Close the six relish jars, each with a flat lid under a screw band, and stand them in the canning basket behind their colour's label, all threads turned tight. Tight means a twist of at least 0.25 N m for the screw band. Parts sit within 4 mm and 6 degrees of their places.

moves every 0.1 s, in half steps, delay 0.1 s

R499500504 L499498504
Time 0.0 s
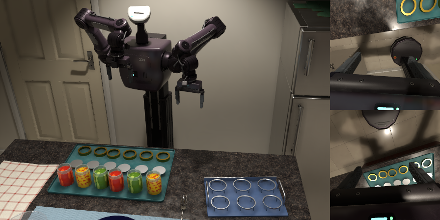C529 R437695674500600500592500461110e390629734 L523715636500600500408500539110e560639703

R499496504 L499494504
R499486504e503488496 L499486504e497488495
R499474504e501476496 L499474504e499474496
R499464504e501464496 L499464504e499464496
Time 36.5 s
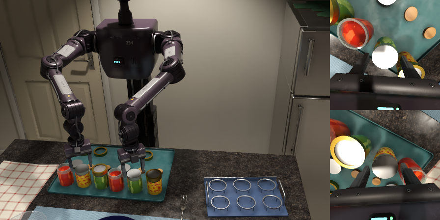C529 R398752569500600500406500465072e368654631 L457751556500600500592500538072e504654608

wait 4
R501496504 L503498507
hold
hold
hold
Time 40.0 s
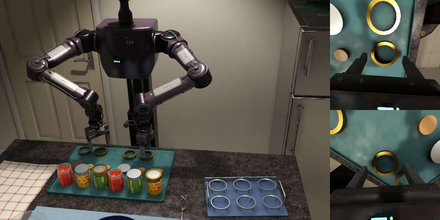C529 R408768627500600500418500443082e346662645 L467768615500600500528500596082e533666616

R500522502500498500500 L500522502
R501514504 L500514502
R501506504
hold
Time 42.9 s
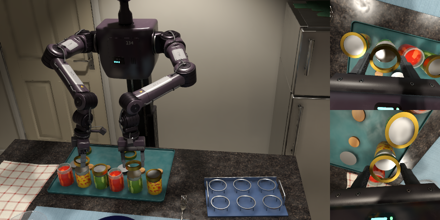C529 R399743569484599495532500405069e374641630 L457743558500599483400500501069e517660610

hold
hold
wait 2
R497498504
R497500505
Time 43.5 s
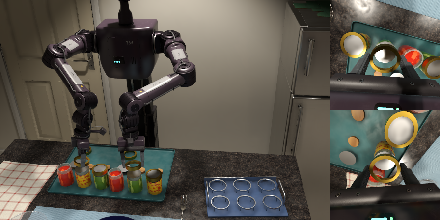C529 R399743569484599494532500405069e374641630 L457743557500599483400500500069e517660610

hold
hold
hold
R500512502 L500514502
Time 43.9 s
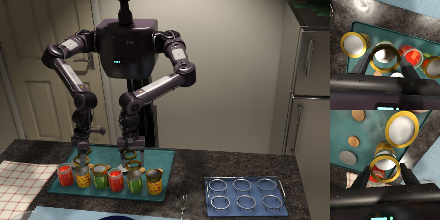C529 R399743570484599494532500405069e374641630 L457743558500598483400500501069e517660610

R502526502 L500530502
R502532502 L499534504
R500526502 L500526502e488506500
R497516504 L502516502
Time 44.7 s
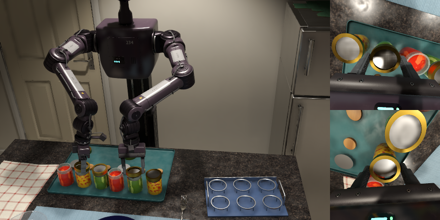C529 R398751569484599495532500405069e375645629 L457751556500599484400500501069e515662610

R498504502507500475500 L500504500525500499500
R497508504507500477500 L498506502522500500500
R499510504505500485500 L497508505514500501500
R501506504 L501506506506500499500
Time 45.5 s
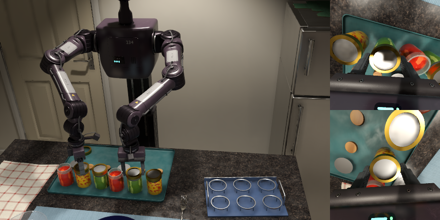C529 R398753569499600500532500405069e370648630 L457753556500600500400500501069e505663609

R501502504500524498500 L501502504500522498500
R501502504500550500500 L501502504500546500500e483480495
R501502504500580500500 L501502504500574500500e483464495
R502502502500604498500 L501502504500598498500
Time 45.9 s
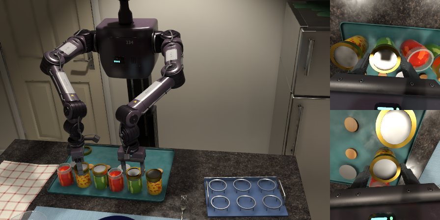C529 R398753569500600500496500400069e369650631 L457753556499600500406499534069e504658609

R502502502498612498500 L501502504500606498500
R500502502498614500500 L501502504500608500500
R499502504500614500500 L501502504500608500500
R501502504500616500500 L501502504498608500500
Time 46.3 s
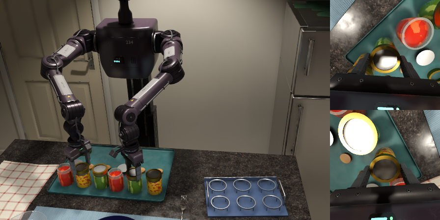C529 R398753569500600500422500438069e367656632 L457753556500600500460500592069e502654608

R501502504500614500500e508520500 L501502504498606500500
R499502504500614500500e508510500 L502502502500608500500
R499502504500614500500e511504496 L504502503500608500500
R499502504500614500500e511502494 L503502505498606500500e487492502
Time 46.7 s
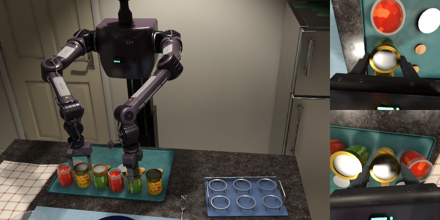C529 R398753569500600500402500519069e367658632 L457753556500600500540500592069e501649608

R501502504500614500500 L502502502500606500500e488506500
R499502504500616500500e509506498 L502502502500608500500e490510500
R499502504500614498500e509500498 L502502502498608500500e494508501
R501502504500614500500e511504498 L502502502500606500500e490510500
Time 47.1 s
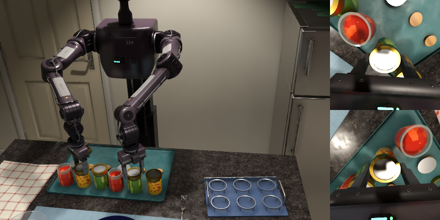C529 R398753569500600500451500587069e367659632 L457753556500600500594500534069e500649608

R501504504500614500500e511504498 L501502504500606500500
R501502506500614498500e507506497 L501502504500608500500e492506500
R501502506500614500500e506506499 L501502504500608500500e492514500
R501504506500614500500e509504498 L501502504502606500500e490512500
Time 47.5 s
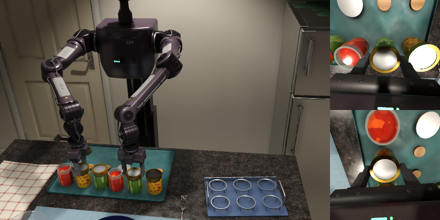C529 R398753569500600500535500594069e367659632 L457753556500600500589500455069e501649608

R501504506500614500500e511502494 L501502504500608500500e490510498
R501504506500614500500 L501502504500608500500e490506498
R503502505500614500500e511508498 L501502504502606500500e485508501
R503502505500614498500e511502496 L501502504500606500500e490506500
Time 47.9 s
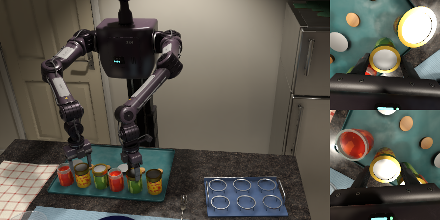C529 R398753569500600500590500544069e367660632 L457753556500600500538500407069e500649608

R503502505500614498500e511502494 L501500504500608500500e492506500
R503502505500610500500 L501500504502604500500
R503500505500594500500 L501500504502590500500
R503500505498572498510 L501498504500570500510
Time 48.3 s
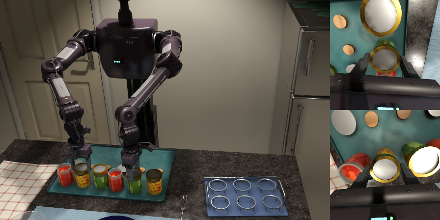C529 R398754569500600500590500456069e367661632 L457754556500600500454500411069e500647608

R502500502498540500506 L501498504500538500506
R502500502500514500500
hold
L501498504500500498500
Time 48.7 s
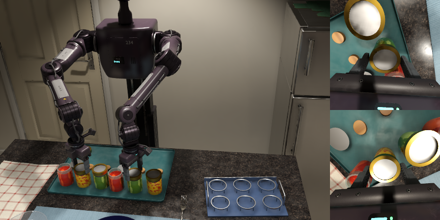C529 R398754569500600500580500440075e367663633 L457754556500600500440500420075e499645608

hold
L501498504500500500500
hold
hold
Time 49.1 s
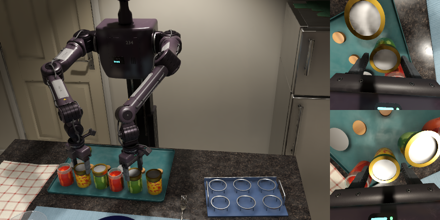C529 R398754569500600500580500440075e367663633 L457754557500600500440500420075e499645608

hold
hold
hold
R501496504
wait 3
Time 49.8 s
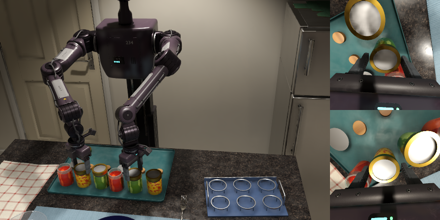C529 R398753569500600500580500440075e367662633 L457754556500600500440500420075e499645608

R501476506500486500500 L499478506500492500500
R497452514500468500500e488458500 L495460515500484500500
R482442539498444500500e455434509 L481458545500472500500
R466450571500426500500e429444531 L469472575500462500500
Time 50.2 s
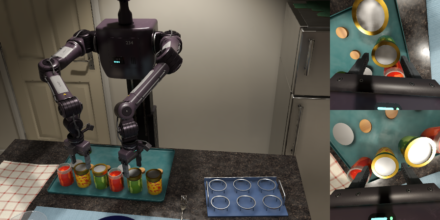C529 R397745572500600500592500461075e360654634 L455748560500600500450500413075e502641609

R457472591500418500500e420464543 L460490590500458500500
R454498597500416500500 L457510591500456500500
R456532587502418500500 L458524587500456500500
R463562572502418500500 L461534582500458500500
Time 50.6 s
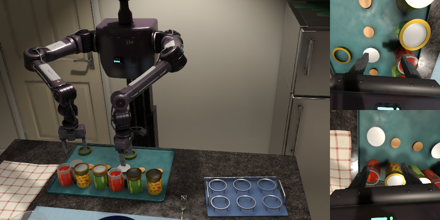C529 R388743590500600499599500516075e346649643 L447748577500600500477500403075e505642608

R475574554502416500500 L473546564500458500500
R484568542500420500500e493512507 L484554542500460500500
R490552529500440500500 L493546523502468500500
R494530519500462500500 L500532510500480500500
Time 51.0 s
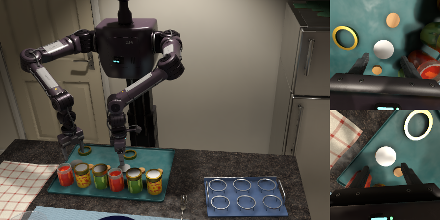C529 R382759601501600500570500572075e340652649 L441759590501600500510500400075e502652608

R498514512500482502500 L501516504
L502504502500498502500
hold
R502498502500500500500
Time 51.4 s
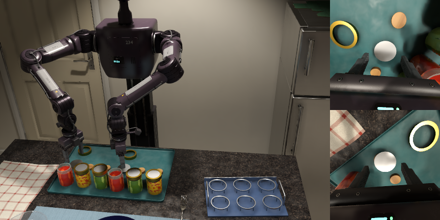C529 R382761602500600500564500577075e339652649 L441761590500600500514500401075e502654608

hold
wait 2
R502498500 L504498503
L506498501
R504498501
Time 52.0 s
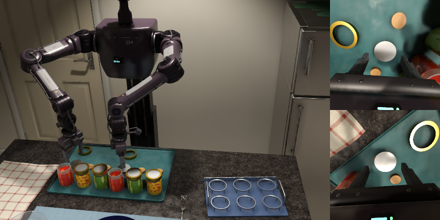C529 R382761602500600500564500577075e339652649 L441761590500600500514500401075e503654608

hold
hold
hold
R502516502 L501516504
R502532502 L499534504
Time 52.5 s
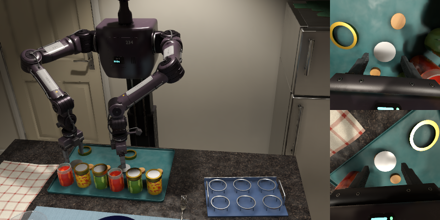C529 R382762602500600500564500577075e340653648 L441762590500600500514500401075e502655608

R502536502 L500538502
R502530500 L502530500
R503524505 L504522503
R503514505 L504514503
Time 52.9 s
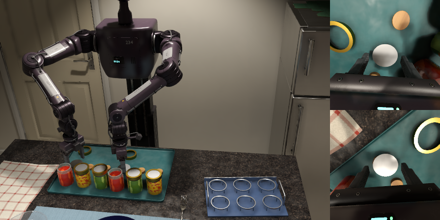C529 R382769602500600500564500577075e341657647 L441769590500600500514500401075e500658609

L502506502
R502500502
hold
R500498500500500500482 L504498501500500500482
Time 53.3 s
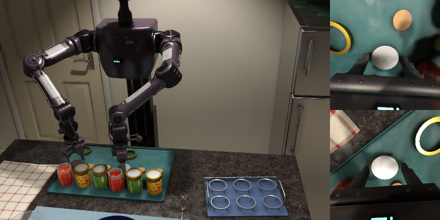C529 R382771602500600500564500577075e342658647 L441771590500600500513500401075e500660609

hold
L502498502
R504498503
hold
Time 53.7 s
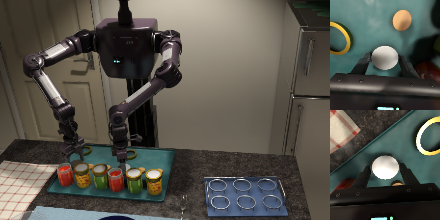C529 R382771602500600500564500577061e342658647 L441771590500600500513500401062e500660609

hold
hold
R502498502498500500495 L504498503500500500494
hold
R502498502500500500500 L502498500
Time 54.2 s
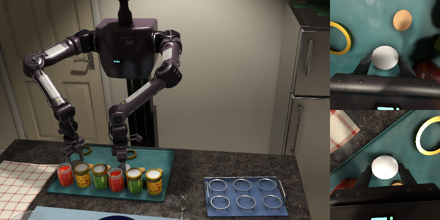C529 R382771602500600499564500577061e341658648 L441771590500600500513500401061e500659609

hold
R502496502500498500500 L502496502500496500500
R500478502500488500500 L502480500500482500500
R500456498500476500500 L501458494500464500500
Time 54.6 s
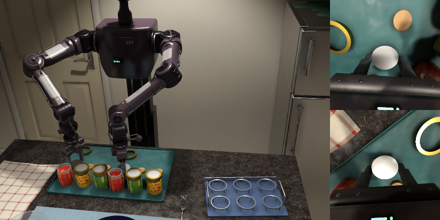C529 R382769602500600500560500580061e341657648 L441769590500600500519500402061e501659609

R500434488500458500500e501454496 L499436484500434500500
R499418475500444502500 L497422473500410500500
R496416458500436502500 L496420458500398500500
R493428445502434500500 L494428448500398500500e480474496
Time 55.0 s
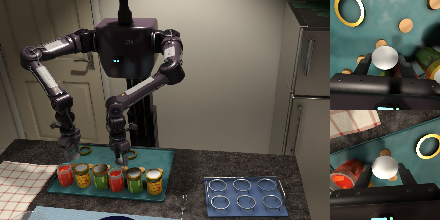C529 R381753596500600499525501597061e341646647 L440754583500600500573500432061e504656608

R488444428500436500500 L491442433500398498500e457460502
R487460422500436500500e553472462 L489458424498398498500e440470502
R487474424500434502500 L488472426498396500500e442494507
R491484435498438502500e550504465 L490484439498402500500e441516511
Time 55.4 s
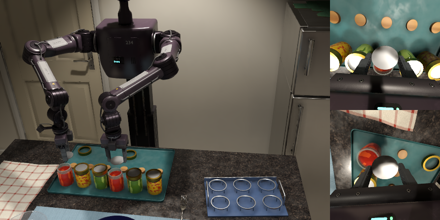C529 R378744580500600501476500597061e351639640 L437744567500600500600500504061e494650609

R496490456498454500500e535514476 L496492458498426500500e447514510
R496494477498470500500 L498494477498454500500e460504508
R500496492 L500494492498478500500e472502507
R502496500500496502500
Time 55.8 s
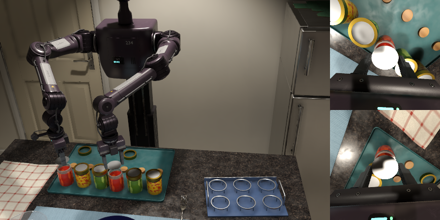C529 R377743572501600500453501588061e355640638 L436743560501600500591499542061e487651610

hold
R502498502500500500500 L505500503500500502500
hold
hold
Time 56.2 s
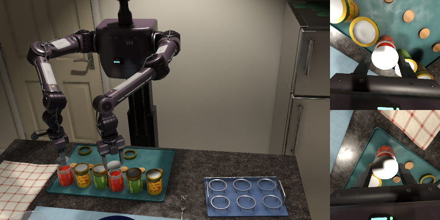C529 R377743572500600500452500588061e355640637 L436743560500600500591500542061e487651610

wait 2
R501498504
R503498505 L505498507
R503498505
hold
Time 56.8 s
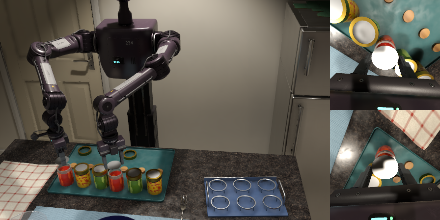C529 R377743573500600500452500588061e355640638 L436743560500600500591500542061e488651610

hold
R501516504 L501516504
R503532505 L501532504
R503534505 L504534503
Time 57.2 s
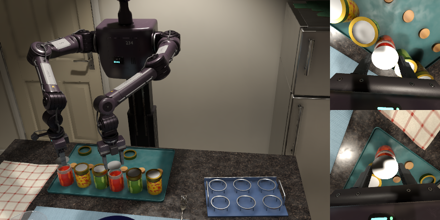C529 R377745573500600500452500588061e356642637 L436746560500600500591500542061e487653610

R502528502 L504526501500500500500
R502520502 L503520505
R501510504500500500511 L503510505500500500511
hold
